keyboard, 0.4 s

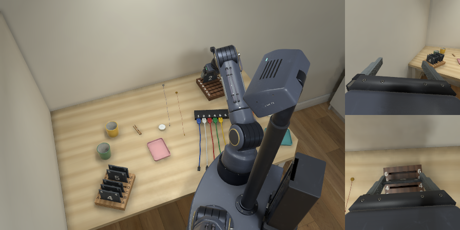R 205 1238 1362, -17 90 40, 92 0 39, 94. L -151 1040 166, -81 7 59, 59 16 79, 110. Base. Camera 1320, -1 76 64, 100 1 0

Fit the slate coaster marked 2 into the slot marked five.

R> z16
